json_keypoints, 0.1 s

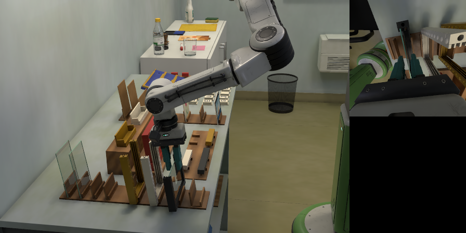R 492 328 117, -14 -1 -99, 99 5 -14, 20. Base. Camera 187 1586 778, 21 -91 -37, -98 -22 -3
{"arm": {"points": [508.6, 329.4, 235.8, 472.1, 327.6, 119.8, 512.1, 329.4, 114.2]}, "base": [0.0, 0.0, 0.000]}

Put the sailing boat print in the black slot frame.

{"arm": {"points": [508.6, 329.6, 239.5, 472.1, 327.7, 123.4, 512.1, 329.5, 117.9]}, "base": [0.1, 0.1, 0.000]}
